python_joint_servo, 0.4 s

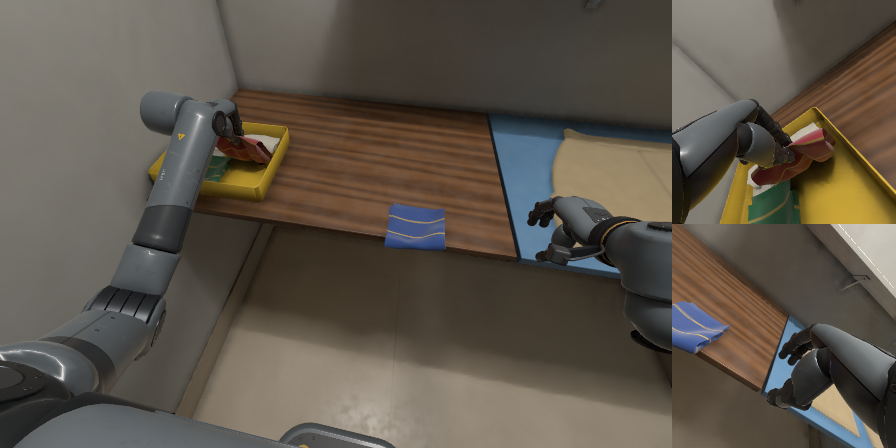R joints 93 106 -125 138 7 -39 100, 514 -279 118, 25 0 -97, 97 0 25, 50, tips 17 13 124, 27 80 125, 6 80 125, -13 40 67. L joints 26 27 5 91 24 -62 5, 707 383 109, 31 -1 -95, -95 -2 -31, 0, tips 16 -36 125, 24 -53 126, 6 -53 126, -14 -43 56. Torso joints 598. Base. Head 11 50. Camera 125 15 547, 62 13 -77, 20 -98 0
right.servo_j([1.624, 1.843, -2.190, 2.415, 0.129, -0.680, 1.740])
right.gripper.move(0.050)
right.move_thumb(0.017, 0.013, 0.124)
right.move_index(0.027, 0.080, 0.125)
right.move_middle(0.006, 0.080, 0.125)
right.move_ring(-0.013, 0.040, 0.067)
left.servo_j([0.447, 0.476, 0.085, 1.580, 0.416, -1.080, 0.085])
left.gripper.move(0.000)
left.move_thumb(0.016, -0.036, 0.125)
left.move_index(0.024, -0.053, 0.126)
left.move_middle(0.006, -0.053, 0.126)
left.move_ring(-0.014, -0.043, 0.056)
torso.move(0.598)
base.move(0.000, 0.000, 0.000)
head.move(0.199, 0.881)

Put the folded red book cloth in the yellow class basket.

right.move_index(0.026, 0.079, 0.124)
left.servo_j([0.422, 0.482, 0.087, 1.611, 0.427, -1.117, 0.084])
left.move_thumb(0.019, -0.064, 0.115)
left.move_index(0.023, -0.039, 0.121)
left.move_middle(0.006, -0.040, 0.120)
left.move_ring(-0.013, -0.043, 0.056)
